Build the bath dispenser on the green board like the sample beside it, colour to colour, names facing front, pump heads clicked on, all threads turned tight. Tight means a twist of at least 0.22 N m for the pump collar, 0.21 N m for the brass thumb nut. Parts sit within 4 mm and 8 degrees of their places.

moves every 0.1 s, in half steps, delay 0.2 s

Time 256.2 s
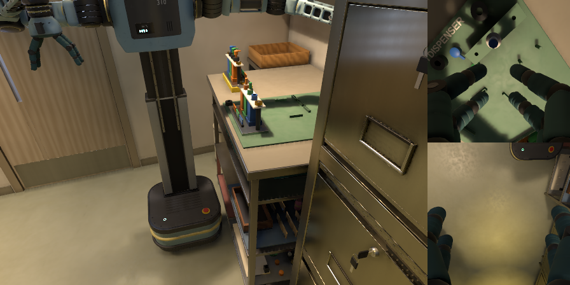C531 R369550465500600500597500522112t519434631i519566631m481566631r481434631e312519510 L617594501503600495443498418024t519520631i519479631m481480631r481520631e562524558

hold
L499500501
hold
hold
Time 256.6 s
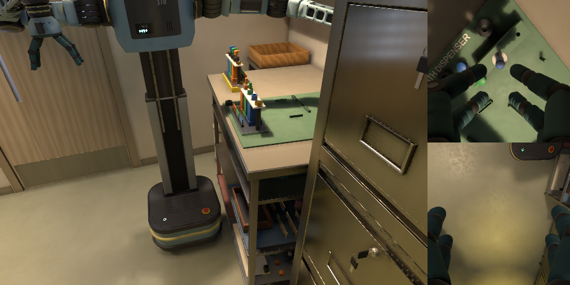C531 R369550465500600500597500522112t519434631i519566631m481566631r481434631e312519510 L622595500508600494441499419024t519520631i519479631m481480631r481520631e562526555

L499508501
L499518501
L497534503
L496544501500502497500
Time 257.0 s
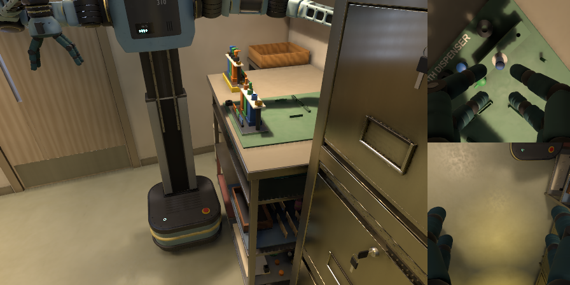C531 R369550465500600500597500522112t519434631i519566631m481566631r481434631e312519510 L622597500508599494441500419024t519520631i519479631m481480631r481520631e562526555

L497542500
L499534501
L499520501500500500500
hold
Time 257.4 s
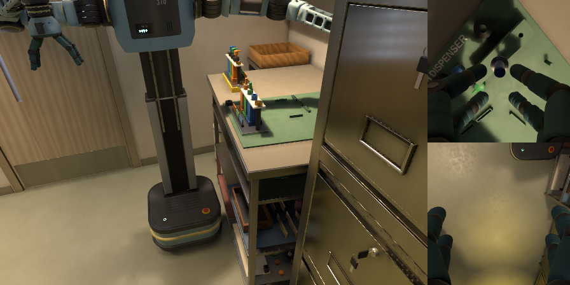C531 R369550465500600500597500522112t519434631i519566631m481566631r481434631e312519510 L622603500509599494440500420024t519520631i519479631m481480631r481520631e562527553

hold
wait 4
L497496503
hold
hold
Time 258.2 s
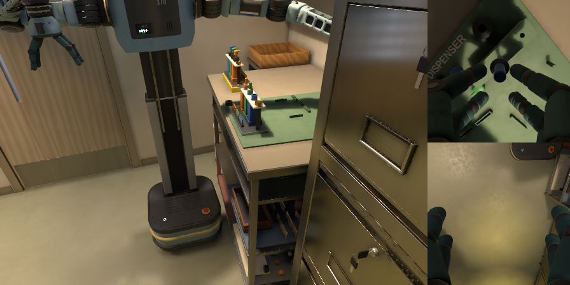C531 R369550465500600500597500522112t519434631i519566631m481566631r481434631e312519510 L622605500509599494440500420024t519520631i519479631m481480631r481520631e562528552

hold
Lt500495500i500504500m500505500r500496500
hold
Lt500495500r500496500
Lt500495500i500504500m500505500r500496500
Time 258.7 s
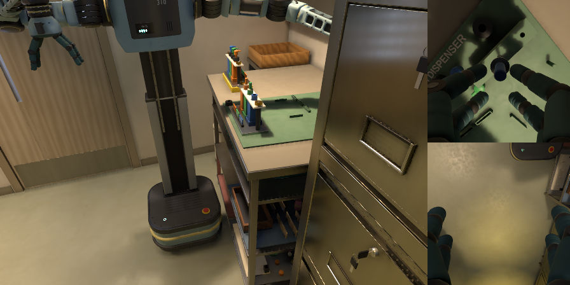C531 R369550465500600500597500522112t519434631i519566631m481566631r481434631e312519510 L621605500509599494440500420023t519519631i519480631m481480631r481520631e562528553

Lt500495500i500504500m500505500r500496500
Lt500495500m500505500r500496500
Lt500495500i500504500m500505500r500496500
Lt500500499i500499500m500505500r500496500
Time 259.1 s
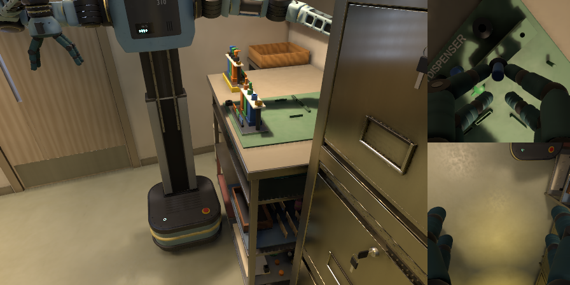C531 R369550465500600500597500522112t519434631i519566631m481566631r481434631e312519510 L621605500509599494440500420011t519512631i519485631m481486631r481515631e562528553

Lt500501499m500505500r500496500
Lm500505500r500496500
Lm500504500r500496500
Lr500496500
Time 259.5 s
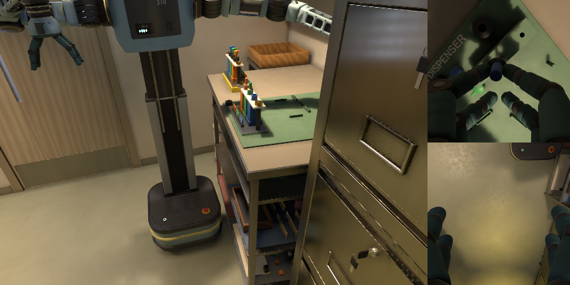C531 R369550465500600500597500522112t519434631i519566631m481566631r481434631e312519510 L621605500509599494440500420011t519511631i519484631m481493631r481510631e562528553

Lt500501500r500498500
Lt500495499i500508498m500509496r500492497
Lt500496500i500504500m500502499r500496499
Lt500499501i500501501r500496500
Lt500497498i500507497m500509496r500491496
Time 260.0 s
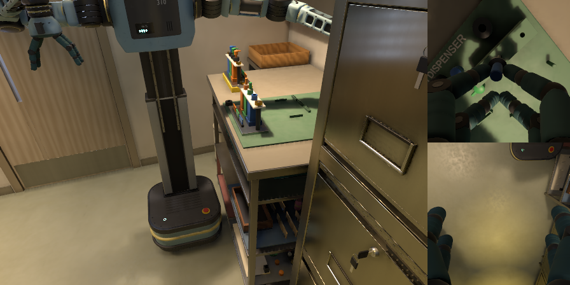C531 R369550465500600500597500522112t519434631i519566631m481566631r481434631e312519510 L621605500509599494440500420009t519511631i519486631m481495631r481508631e562528553

Lt500491495i500516493m500518491r500483491
L499498501t500487493i500522489m500524487r500478487
L499492501m500523486
L499480501r500478487
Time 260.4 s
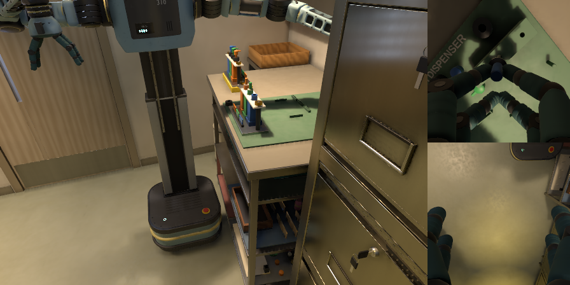C531 R369550465500600500597500522112t519434631i519566631m481566631r481434631e312519510 L621605500509599494440500420007t519510630i519487630m481495631r481506631e562528553

L497454503
L496430501
L496406501
L490392502500504500500
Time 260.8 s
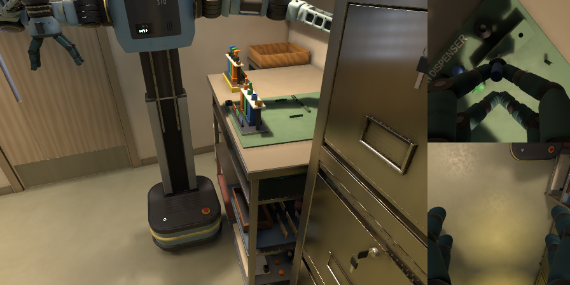C531 R369550465500600500597500522112t519434631i519566631m481566631r481434631e312519510 L621601500509599494440500420006t519509630i519487630m481496631r481506631e562527554

L469396503503520500500
L441410504504542501500
L401432504506570503500
L369448504507592504500e489474575
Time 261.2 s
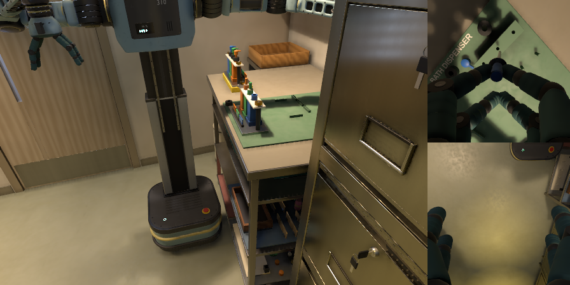C531 R369550465500600500597500522112t519434631i519566631m481566631r481434631e312519510 L619584500509599494436501423006t519509630i519487630m481496631r481506631e562523558

L345460505507608504500e486480572
L333466506506616506500
L330468506504620507500
L329470504503620508500
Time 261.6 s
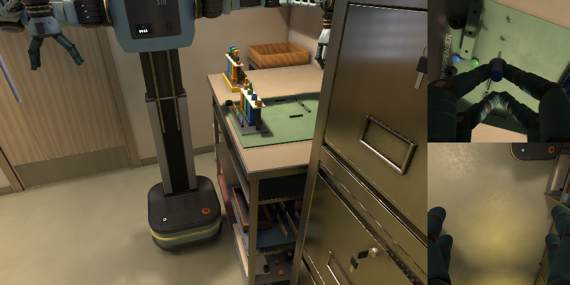C531 R369550465500600500597500522112t519434631i519566631m481566631r481434631e312519510 L599576500505600494407503464006t519509630i519487630m481496631r481506631e560518570

L330470506502620507500
L330470506499620507500
L330470506499620507500e495500514
L333470506497618509500e500506503
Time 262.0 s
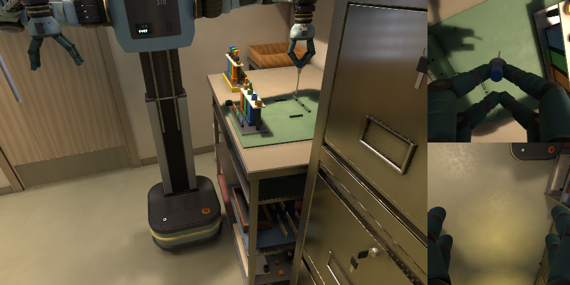C531 R369550465500600500597500522112t519434631i519566631m481566631r481434631e312519510 L571570501499600494405501530006t519509630i519487630m481496631r481506631e557516578

L352482507496606507500e503508494
L377494506496588507500e505508489
L415510504497560506500
L451516502499534504500
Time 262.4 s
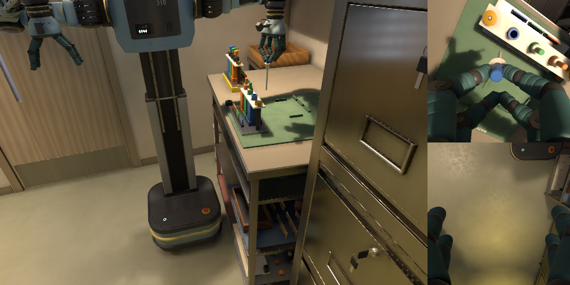C531 R369550465500600500597500522112t519434631i519566631m481566631r481434631e312519510 L545566501494600495442501581006t519509630i519487630m481496631r481506631e557516580

L479516502499516504500
hold
L497502503
hold
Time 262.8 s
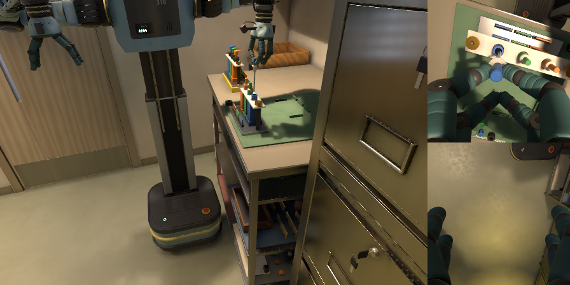C531 R369550465500600500597500522112t519434631i519566631m481566631r481434631e312518510 L537568501491599496460501592006t519509630i519487630m481496631r481506631e557516579

hold
L499502501497500500500
L500508503496500499500
L501518504496500499500
L501528504496500499500
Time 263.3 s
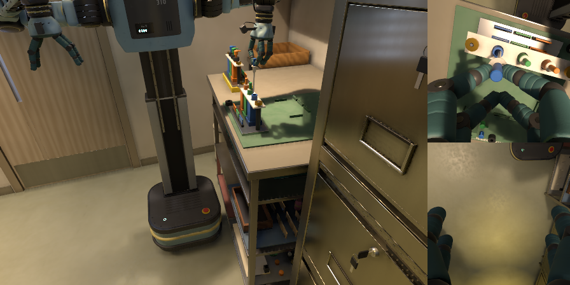C531 R369550465500600500597500522112t519434631i519566631m481566631r481434631e312519510 L536569501490599495460501592006t519509630i519487630m481496631r481506631e557516579

L500546503496500499500
L500562503
L500578503
L500586503
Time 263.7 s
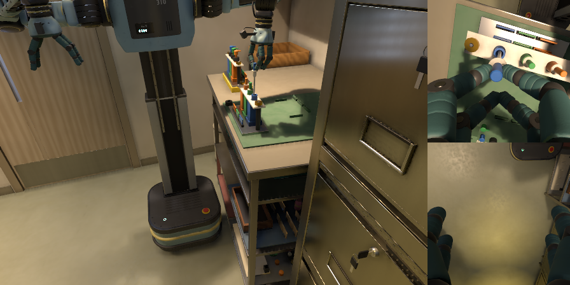C531 R369550465500600500597500522112t519434631i519566631m481566631r481434631e312519510 L537576501491599492460503592006t519509630i519487630m481496631r481506631e557516580

L500582503
L499572504
L499558504
L497546503
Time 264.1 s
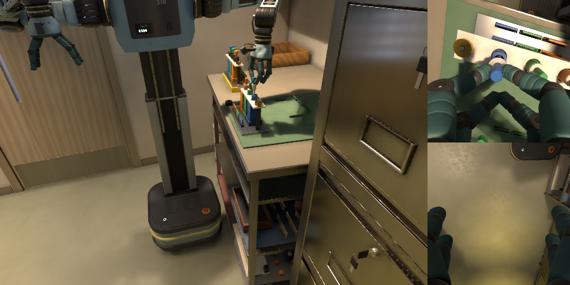C531 R369550465500600500597500522112t519434631i519566631m481566631r481434631e312519510 L537588501491599492460503592006t519509630i519487630m481496631r481506631e557516579

L499532501
L499520501
L501510501
L500504503
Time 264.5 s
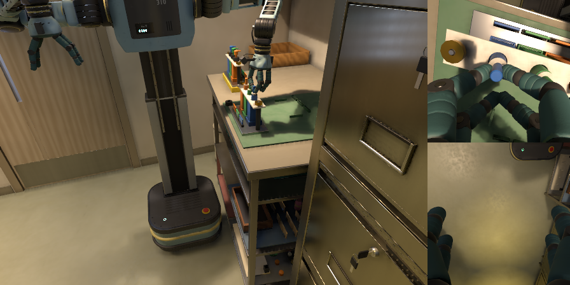C531 R369550465500600500597500522112t519434631i519566631m481566631r481434631e312519510 L537596502491599492460504592006t519509630i519487630m481496631r481506631e558517577

hold
hold
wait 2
Lt500494497i500511495m500512494r500489494
Lt499500500i500500499m500501500r500501500
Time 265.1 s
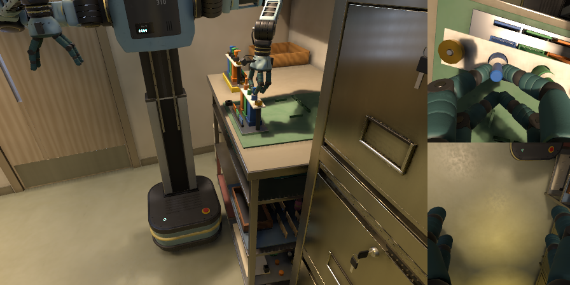C531 R369550465500600500597500522112t519434631i519566631m481566631r481434631e312519510 L537597502491599492460504592006t519509630i519487630m481496631r481506631e558517576

Lt500502500i500498500m500498500r500502500
L499496501t500504500i500496500m500496500r500504500
L499488501t501511500i500490500m500484499r500513499
L500476503500498500500t500522501i500479501m500475500r500522500
L504460504500492500500t500517501i500484501m500478500r500520500
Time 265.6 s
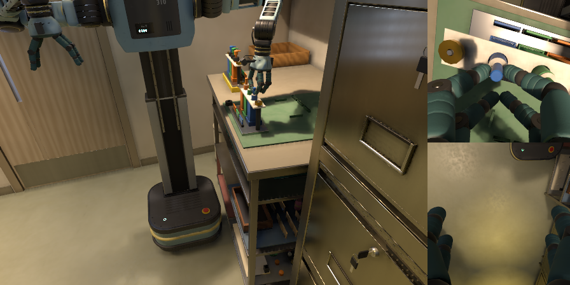C531 R369550465500600500597500522112t519434631i519566631m481566631r481434631e312519510 L537597502491599492460504592012t518512630i519484630m481493631r481509631e558517576

L511448505501482499500i500492501
L524454509503460500500i500499500
L538472515504436501500e488496527
L553494520504412501500e486498531
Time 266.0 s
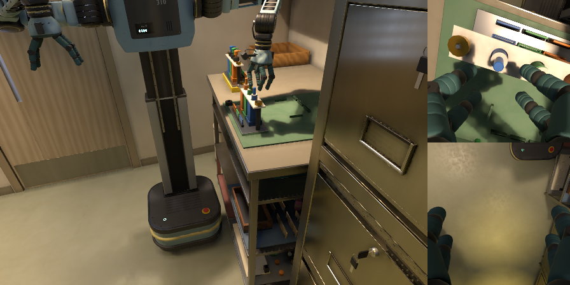C531 R369550465500600500597500522112t519434631i519566631m481566631r481434631e312518510 L538590502492599492455504589046t519531631i519468631m481470631r481530631e558516578

L564510523504398501500
L568520524504390501500
L570524526504388501500
L570524526501388501500
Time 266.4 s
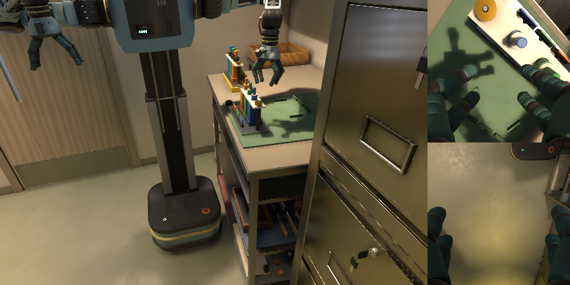C531 R369550465500600500597500522112t519434631i519566631m481566631r481434631e312519510 L547589505495599491418501558046t519531631i519469631m481469631r481531631e555515583

L568524524500386500500e492498517
L568524524499386501500
L568524524499386501500
L570524526496386501500
